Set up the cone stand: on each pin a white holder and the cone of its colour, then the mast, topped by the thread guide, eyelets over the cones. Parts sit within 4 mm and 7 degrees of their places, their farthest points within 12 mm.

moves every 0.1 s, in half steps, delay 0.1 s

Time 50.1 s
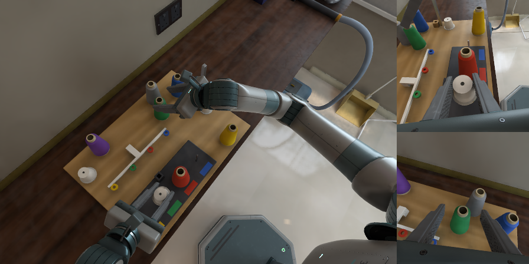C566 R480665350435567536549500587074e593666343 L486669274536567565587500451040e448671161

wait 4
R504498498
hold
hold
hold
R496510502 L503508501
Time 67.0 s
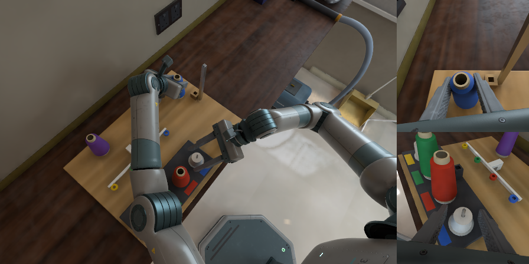C566 R508687303431570480473500596064e627675341 L494680380534571562587500451045e484645254

R556442525501500497500 L524446386e433552422
R566440533 L531452377
R570442538501500497510 L536456373
R572446544501498497500 L538460372
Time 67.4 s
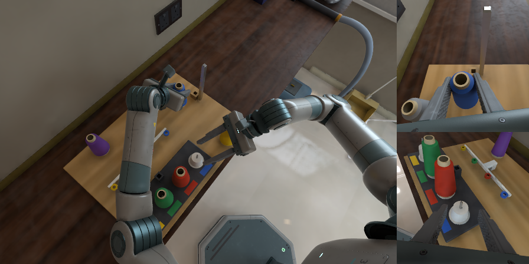C566 R516678307432571481473500596064e634668346 L497672363534570563588501452045e472654241

R572452548502498495500 L540462371497502499500
R572456553 L540464371
R572458553502500495500 L540466371
R572464553 L540466371e470522437
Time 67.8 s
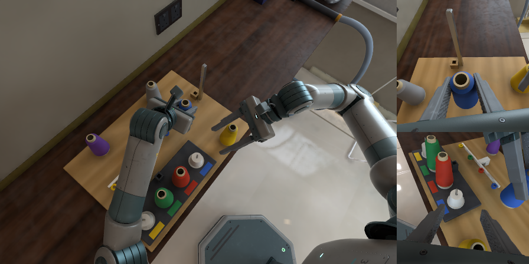C566 R528670315433572481472500596074e647657349 L503665342534570563588501452045e463659228

R569468552 L540468371
R560478547501500497500 L538472376
R548486538501500497500 L536478383
R530496525501500497500 L528486406
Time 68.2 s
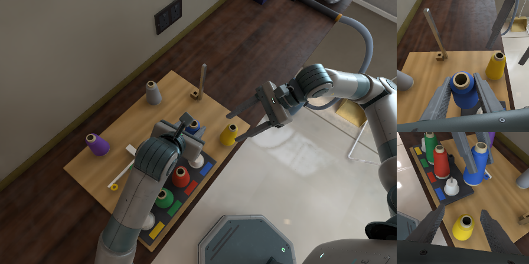C566 R540665324435573481472500596074e662647348 L509660321534571562588501452045e458663217

R514506514501500497500 L520496433
L513500462
L506502482
R502500499
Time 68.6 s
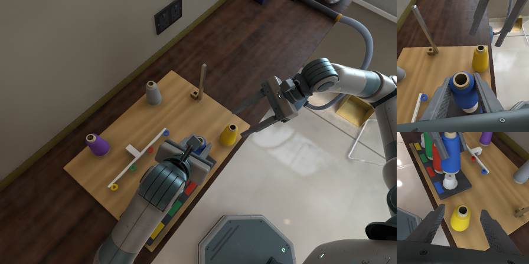C566 R544665328436574481472500596074e667644347 L513659309534571562587500452045e455664211

hold
L500498496
hold
hold
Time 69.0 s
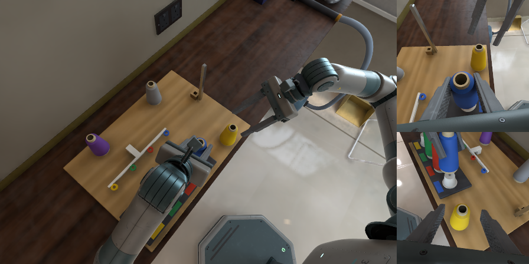C566 R544665328436574482472500596074e667644347 L513659308534571562587500451045e455664210

hold
R498498496 L498498496
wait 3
R494508496 L501510497
R488522492 L502526499
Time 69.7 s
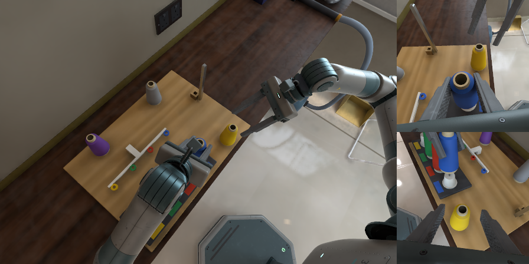C566 R544666328436574482472500596074e667644347 L513659308534571562587500451045e455664210

R478546489 L502552499
R471564488500502500500 L500572500
R469570487 L501580497
R469566487 L500572496
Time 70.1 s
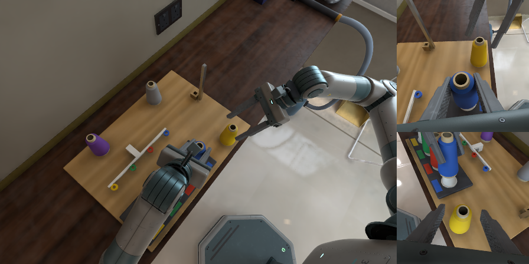C566 R540674327436574482473500596074e664649346 L513669308534571562587500451045e456669207

R476548490 L500554496
R484528493500500500500 L501536497
R493514494 L499518498
R498506496500500500460 L501508497
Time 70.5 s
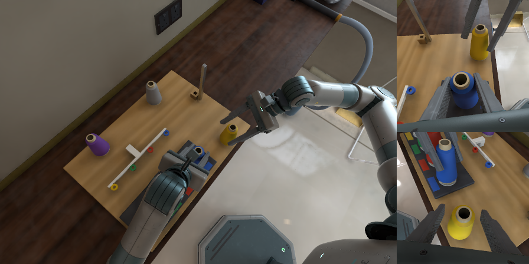C566 R536681326436574482473500596074e661655345 L513678308534571562587500451045e459675202

R498504496500500500460
R499502498500500500460 L501500497500500500529
R499502498500500500490
R501500497500500500490 L498496496
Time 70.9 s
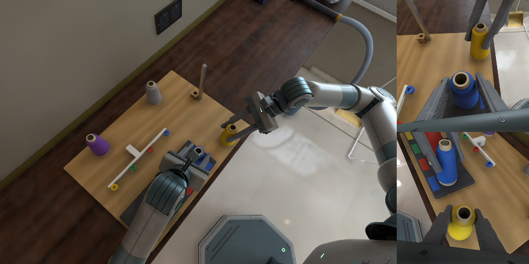C566 R536682326435574482473500596045e661656345 L513678308534571562587500451069e459676202

R506488498500500500490 L497488493
R511472495500498500500 L493480488500498500500
R513442479500496500500 L486464477
R507420460500494500500 L478446468500496500500
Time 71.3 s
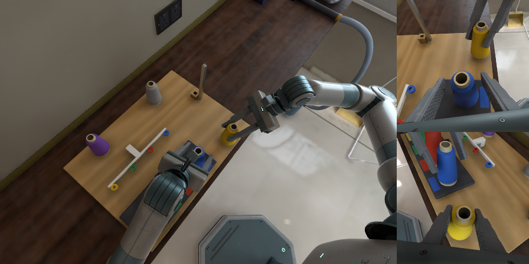C566 R537680326435574481472500596045e661655345 L513677307534571562588500452074e458675202

R490410433500492500500 L465430458500496500500
R469414409500490500500 L456420456500494500500
R450428395500490500500 L444418458500494500500
R438438387500492500500 L435418462500492500500
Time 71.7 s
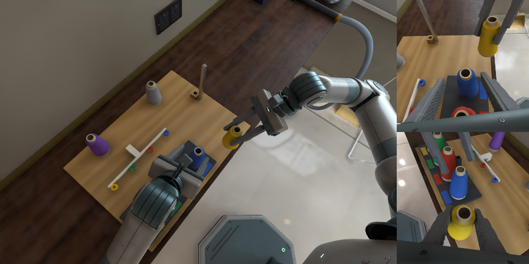C566 R535666315436574479468500595045e654653349 L507665301532571563589500454074e453669199

R431446386500492500500 L426422468500492500500
R427450385500492500500e321496513 L420426474500492500500e468454474
R422452389500492500500 L412434480500492500500e472460475
R419452393500490500500 L407442489500492500500
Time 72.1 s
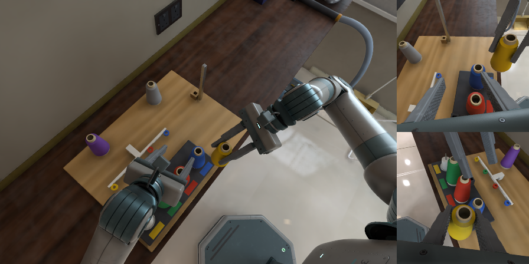C566 R523657296438574476464500593045e626654353 L494653296529571564591500458074e447660195

R414452397500490500500 L401448495500492500500
R409454401500492500500 L399454501500492500500
R405454405500492500500 L396460506500490500500
R400454409501492502500 L396464510503490501500
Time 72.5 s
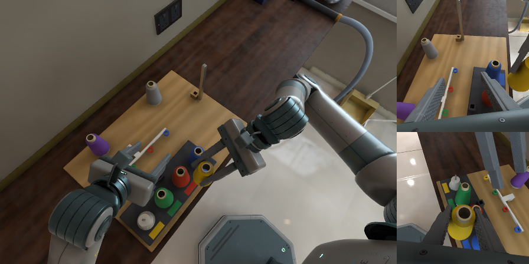C566 R508650280439575473459501591045e596650351 L477644296527571565593500462074e443653192

R396454415501492502500 L395468513503490501500
R394456421499492503500 L393468514501490502500
R391464424499492503500 L396468515500490500500
R390476427499492503500 L396468515500490500500
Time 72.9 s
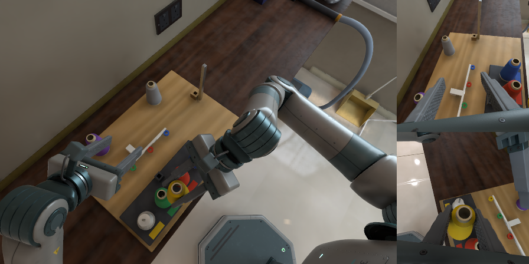C566 R490643266441575470455500589045e571644343 L459639299523571567595500467074e440648190

R393502429499492503500 L396468515500490500500
R404534436501492502500 L398468514501490502500
R426568451501494502500 L404470514501492502500
R450590467499494503500 L417474515501492502500
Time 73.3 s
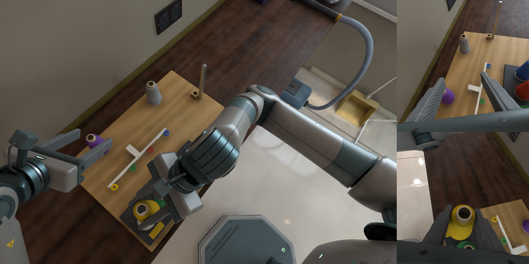C566 R472644254442575467451500587045e555641332 L441634301520571568596499472074e438642191

R474586485 L437478511
R491566495 L458484509501494502500
R500538500 L477490503
hold
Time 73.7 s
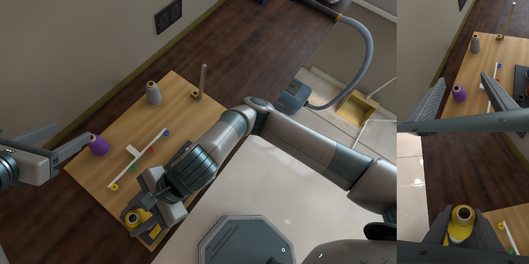C566 R466658251442574465449501586045e555650328 L431631303518571568597499475074e438636193

hold
hold
hold
hold
hold
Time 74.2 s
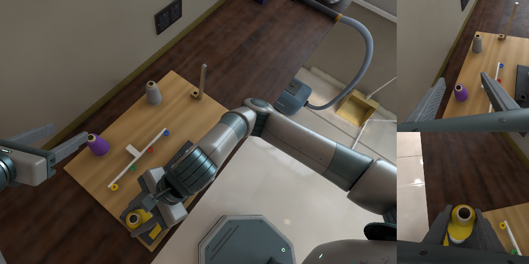C566 R466659251442574465449500586045e555652328 L429631303517571569597500476074e438636193

L504496500
R505498502 L506496504
L508496503
hold
R504496500
R504496500
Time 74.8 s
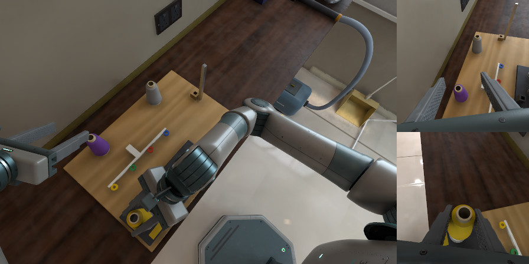C566 R467659252442574465449500586045e556652328 L430631304517571569597500476074e438636193

hold
R504498500
R504500500
R504512500502500499500
R504528500
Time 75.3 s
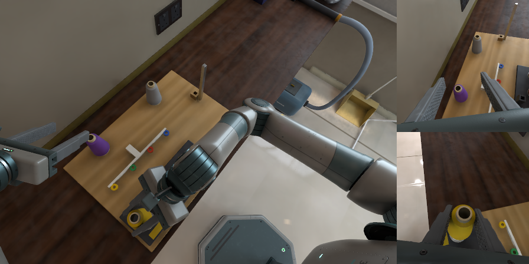C566 R467659252442574465449500586045e556652328 L430631304517571569597500476074e438636193

R504554500
R504574500
R504580500
R503570501
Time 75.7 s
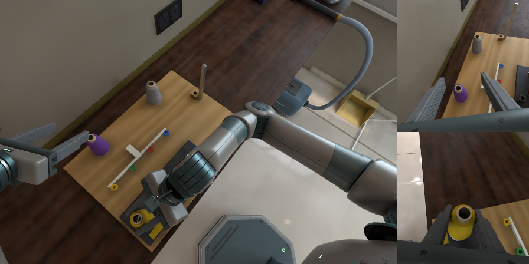C566 R467669252443575466449500586045e558657327 L430631303517571569597500476074e438636193

R503552501
R504534498
hold
R504506498500500500529
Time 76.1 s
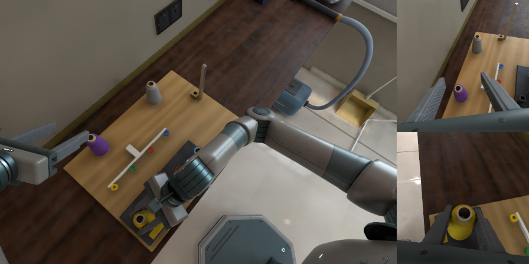C566 R467677252443574466449500586045e562663327 L430631304517571569597500476074e438636193

R503500501
R503494501 L506498504500502500460
R503480503 L515498511500502500460
R509462507500502500500 L531498524500506500470
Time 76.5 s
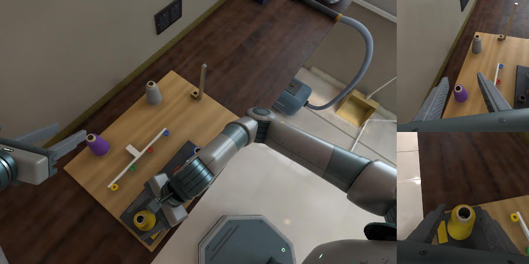C566 R467678252443575466449500586074e562664326 L430631304518570569597500475044e438636193

R525440524499504503500 L557500544500510500500e515508548
R542424545499508503500 L580502562500514500500
R565426568499508503500 L598504576500516500500
R579436586501510502500 L608504583500518500500
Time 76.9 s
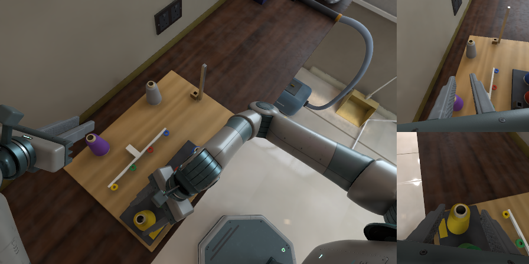C566 R471668256441574467451500587074e563660330 L439632311522570568595500470030e440637200

R591454594500510500500 L611504586501518502500
R595466599498510501500 L611502586501518502500
R597476603498510501500 L609502587500518500500
R597482605499508503500 L609502587500518500500
